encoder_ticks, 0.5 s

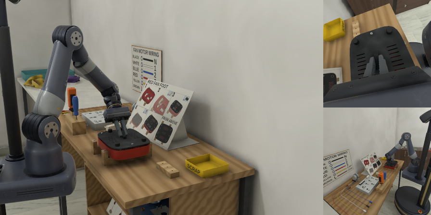R joints -39 30 103 -38 73 -43, 389 97 107, 14 -65 -74, -98 -21 1, 13. Torso joints 440. Base. Camera 144 -1387 617, 26 93 -25, 96 -27 0
1603,2393,3216,1612,2883,1557,13,440,0,0,2048

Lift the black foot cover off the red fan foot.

1603,2382,3210,1615,2898,1546,0,440,0,0,2048
